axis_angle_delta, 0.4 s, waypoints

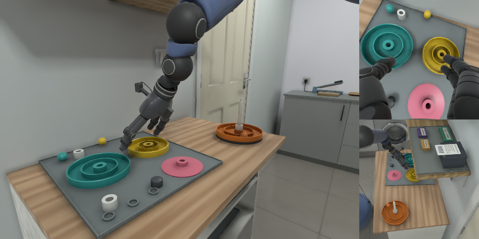R 715 128 944, 55 15 -82, 39 -92 9, 117, tips 0 -70 176, 15 69 178, -15 69 178. Base. Camera 149 389 1167, 78 -57 -27, -59 -81 0

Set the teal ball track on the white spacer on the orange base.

position: 2.6 12.9 -1.5; rotation: 0.14 0.03 0.99 13.9; gripper: 11.7; thumb: 0.0 0.0 0.0; index: 0.0 0.0 0.0; middle: 0.0 0.0 0.0
base: 0.0 0.0 0.0
